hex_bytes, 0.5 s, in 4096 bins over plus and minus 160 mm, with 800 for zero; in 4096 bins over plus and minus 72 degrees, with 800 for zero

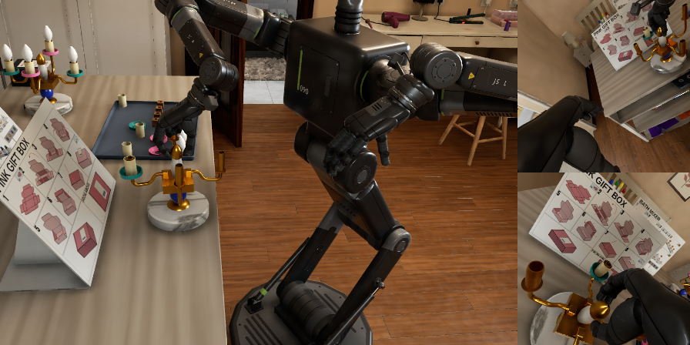R -172 604 1064, 0 100 1, -100 0 -8, 30, tips 15 23 125, 24 67 125, 6 69 125, -10 42 56, -22 42 51. L 214 469 816, -1 100 0, 97 1 23, 96, tips 15 12 123, 21 -106 124, 4 -106 125, -13 -107 122, -28 -104 102. Base. Camera 1652, 3 52 85, 100 -5 0

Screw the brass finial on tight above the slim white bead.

7FC7F77FD80680322BAA180080080080080C80080080E8008037F28718077DC869800800800800800800000800800800800800800800800800800800800800800800800800800
